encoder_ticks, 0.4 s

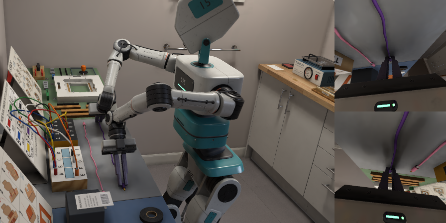R joints 103 27 -129 100 -99 98 -18, 439 -329 17, -1 -71 -70, 100 -2 0, 11. L joints 103 10 -130 92 -88 96 -15, 448 238 17, 1 71 -71, -100 1 0, 11. Torso joints 353. Base. Camera 768 1420 840, -34 -86 -39, -94 33 10
3216,2354,577,3189,926,3167,1844,11,3223,2163,570,3093,1045,3146,1877,11,353,0,0,2048

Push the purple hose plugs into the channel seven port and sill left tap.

3242,2367,571,3202,942,3150,1848,0,3239,2181,577,3112,1046,3139,1886,0,351,0,0,2048
